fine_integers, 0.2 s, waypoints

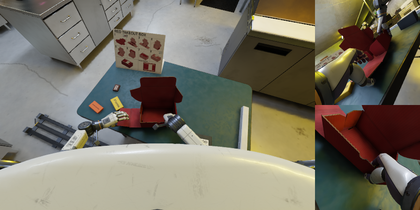R 369 -66 790, -19 -4 -98, 96 19 -20, 0, tips 14 40 124, 17 53 126, 4 52 123, -12 49 121, -27 51 109. L 398 226 794, 29 -53 -80, -37 70 -61, 65, tips 13 -6 124, 21 -85 125, 4 -86 126, -12 -87 121, -28 -88 109. Base. Head 0 62. Camera 115 -2 1563, 47 0 -88, 0 -100 0
36913,-6634,78999,-19066,-23280,2368,0,1412,4025,12377,1727,5328,12554,438,5153,12337,-1229,4851,12139,-2741,5051,10903,39759,22634,79438,-6853,27525,-9273,6488,1327,-551,12394,2108,-8526,12536,429,-8552,12553,-1210,-8673,12134,-2758,-8758,10897,0,0,0,-10,10822

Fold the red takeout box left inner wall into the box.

36616,-6227,76498,-19051,-23280,2302,0,1699,6697,11116,1927,4028,11954,487,4535,11977,-1143,4435,11954,-2728,5029,10939,39920,21560,81808,-6956,27467,-9325,6206,1499,-836,12436,2104,-8545,12535,428,-8566,12554,-1216,-8717,12130,-2767,-8760,10896,13,7,-1,-9,10818
